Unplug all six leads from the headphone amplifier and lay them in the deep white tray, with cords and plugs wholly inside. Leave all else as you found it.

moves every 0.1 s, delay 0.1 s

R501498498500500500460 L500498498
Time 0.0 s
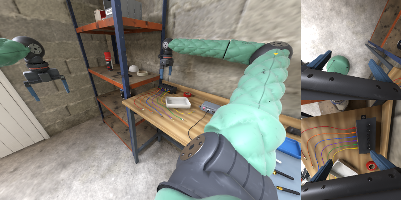C529 R532558444500600500563500577110e629511362 L377559364500600500563500578110e346520242

R502500494500499500460
R504503487500497500460
R507507476500493500460
R509510466501490500460
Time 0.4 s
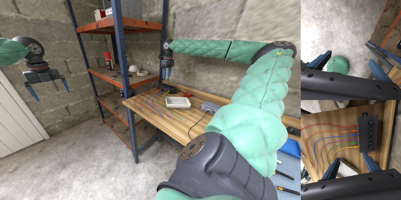C529 R534560439500600500559500581046e632510358 L377559364500600500563500578110e346520241

R512514458500487500470
R514518450500484500500 L501499499
R516520446500483500500
R516521445500484500500
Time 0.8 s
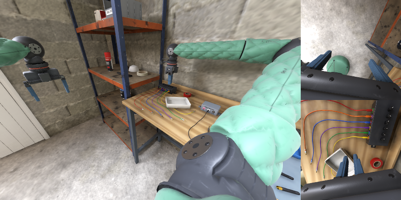C529 R539568420500600501541499591016e641506344 L377559364500600500563500578110e346520242

R516521445499484500500
R516521446499483500500
R515519450499484500500
R512517457500486500500
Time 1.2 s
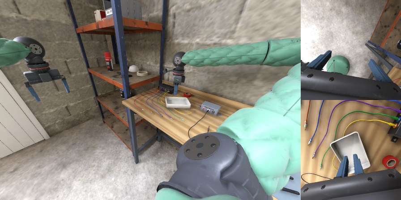C529 R546577399500600500518500598016e649504327 L377559364500600500563500577110e346520242

R509515468500489500500
R506513478499492500500
R504508488499496500500 L499499499
R501503495500498500500
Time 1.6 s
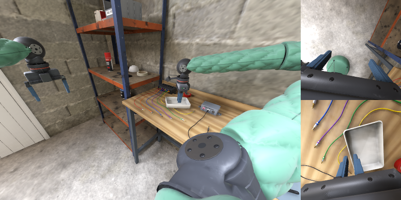C529 R548583389500600500506500600016e652504320 L377560364500600500563500577110e346520243

L500498498
hold
hold
hold
R500498498
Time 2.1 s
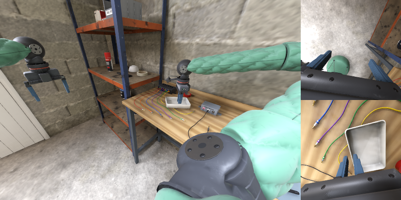C529 R548583389500600500506500600016e652504320 L377559364500600500563500578110e346520242

R500497498
hold
R501497498
hold
hold
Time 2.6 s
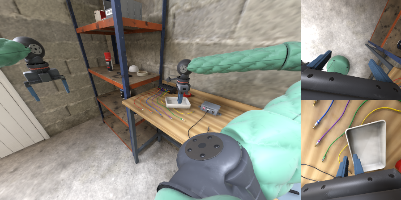C529 R549583389500600500506500600016e653504320 L377559364500600500563500578110e346520242

R500511499
R500523500
R500523500
R500514499
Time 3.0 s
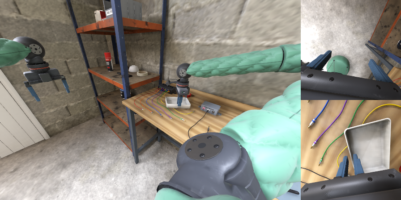C529 R549590389500600500506500600016e652504322 L377559364500600500563500578110e346520243

R501507498
R501502498
hold
R500499499
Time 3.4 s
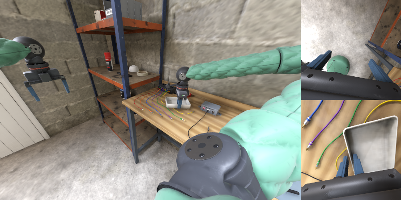C529 R549593389500600500506500600016e652505322 L377559364500600500563500578110e346520242

R500499499500500500484
hold
hold
hold
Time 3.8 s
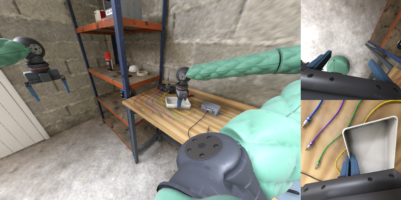C529 R549593389500600500506500600002e652505323 L377559364500600500563500578110e346520242

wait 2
R501495500500502500500
R502488501500504500500
R507488506500508500500
R514495513501512500500
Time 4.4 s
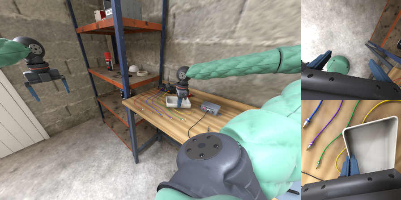C529 R549590390500600499510501600002e652504321 L377559364500600500563500578110e346520242

R515503514501513500500
R510509509500510500500
R504508502500505499500
R501503500501502499500
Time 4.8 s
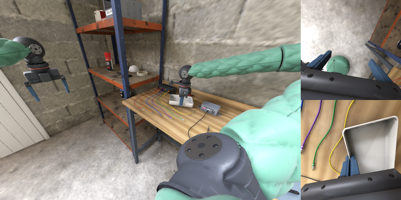C529 R554593395500600499525501597002e651502321 L377559364500600500563500578110e346520242

hold
R500499498
R500499498500500501500
R500499499500500501515
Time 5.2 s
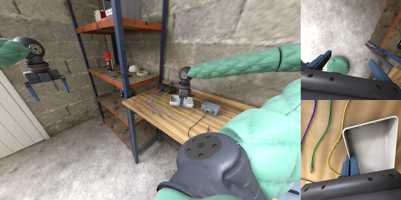C529 R554593394501600500526500597002e651502321 L377559364500600500563500578110e346520242

hold
hold
hold
R500494498
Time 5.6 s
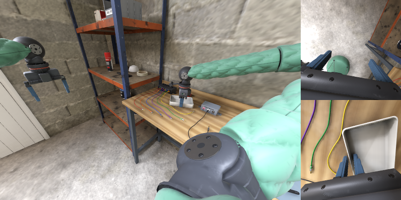C529 R554594395500600500526500597017e651502321 L377559364500600500563500578110e346520242

R500485498
R500475500500503500500
R500468502498509501500
R498468509496518502496
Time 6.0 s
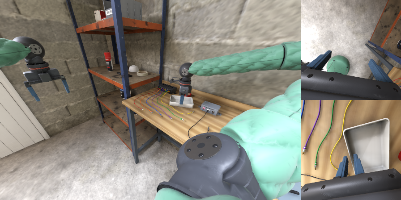C529 R554585395500600499532501595017e651501319 L377559364500600500563500578110e346520242

R495474519495527503500
R492483528494535504500
R491489533493542506500
R491494534493545507500
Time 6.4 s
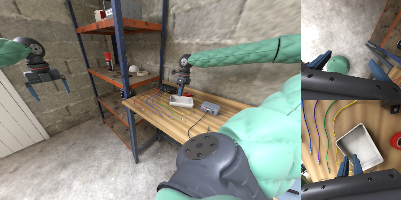C529 R551577406491599492572512569013e647498325 L377560364500600500563500578110e346520243

R491496535495546509500
R491497535497546509500
R490498535498546510500
R490500535500545510500
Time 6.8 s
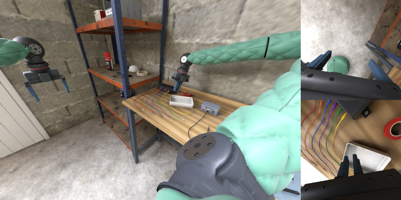C529 R547577421474597497596526509013e644496330 L377559364500600500563500578110e345520242

R490502536502546510500
R490505535503545509500
R490509532504539508500e477477514
R491512527505533506500
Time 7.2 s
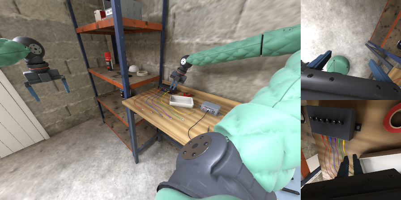C529 R543580436467593518579538452013e637488333 L377559364500600500563500578110e345520242

R494514517504523504500
R496511508503513503500
R499505502
R501500499501501500500
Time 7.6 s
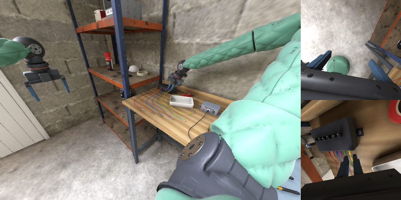C529 R541585442468590529565543437013e632482335 L377559364500600500563500578110e346520242

hold
hold
R497507504501500499500
R495515509501501499500
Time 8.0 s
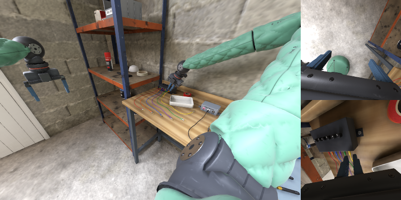C529 R541586443469590529565543437013e630482337 L377559364500600500563500578110e346520242

R495517508
R496512504
R497505501
R498500499500500499487
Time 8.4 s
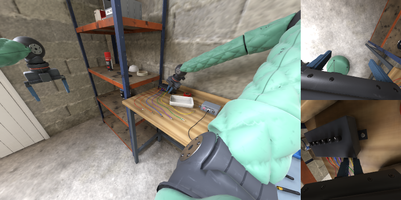C529 R539592445470591530564543436013e628483341 L377559364500600500563500578110e346520242

hold
R500498499
hold
R500498499
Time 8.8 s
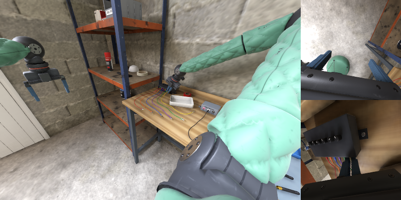C529 R539592445471591530565542436005e627483342 L377559364500600500563500578110e346520242

R497498496
R493498491
R486498484
R481497479e489493506
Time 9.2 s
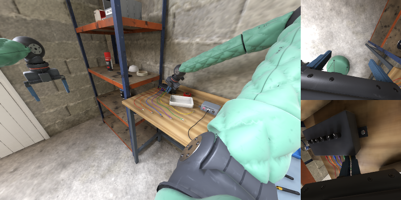C529 R536592442471591530565542436005e626481341 L377559364500600500563500578110e345520242

R483492478e490491502
R487485479e494490497
R494475478e499489488
R500466477e503488481
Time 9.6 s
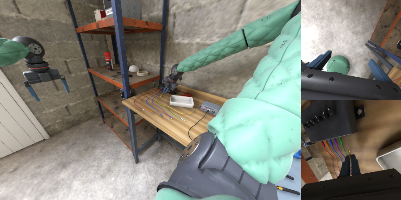C529 R530587434471591530565542436005e624474337 L377559364500600500563500578110e346520242

R506456474499501499500e509490473
R510450474498503499500e520502471
R515445473497504498500e521503467
R520443472497505497500
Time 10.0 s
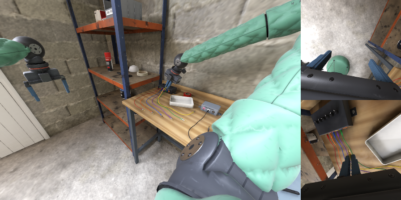C529 R534567424473592529563540433005e631472321 L377559364500600500563500578110e346520242

R522442471496505497500
R523444470496505497500e512498466
R526445471496505497500e527521475
R529446472496505497500e537542487
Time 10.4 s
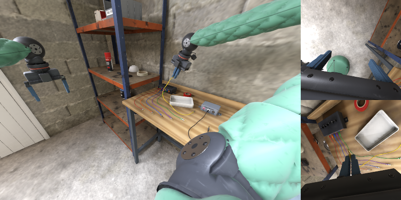C529 R544545412479594526559534427005e639473303 L377560364500600500563500578110e346520243

R532447473496505497500e540555498
R533447474496505497500e535557509
R532447475495506496500e528556519
R532449477495506496500e516536515
